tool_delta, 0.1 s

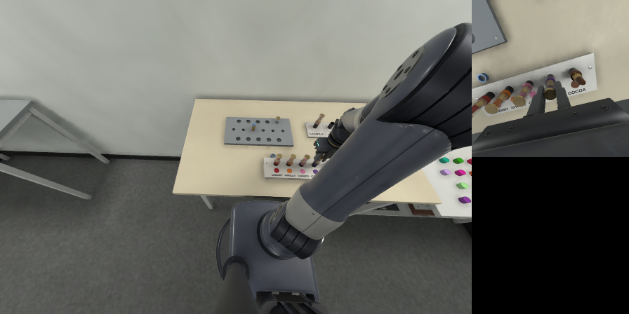R 358 581 329, 0 100 0, 100 0 -4, 22. Base. Camera 664, 0 87 50, 100 0 0

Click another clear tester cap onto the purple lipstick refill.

R500500503500500500478 B500500500
